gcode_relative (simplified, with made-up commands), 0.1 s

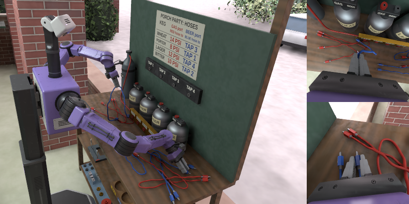R 602 -480 21, 32 -63 -70, -89 -45 0, 18. L 474 190 277, 34 0 -94, -1 -100 0, 6. Base. Camera -166 -1292 984, 48 75 -45, 86 -50 8

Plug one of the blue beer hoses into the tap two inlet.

T1 G91 G1 X0.0 Y0.0 Z0.0 A0.0 B0.0 C0.0 S0.0
T2 G91 G1 X-2.8 Y13.6 Z-16.4 A0.0 B0.0 C0.0 S0.1
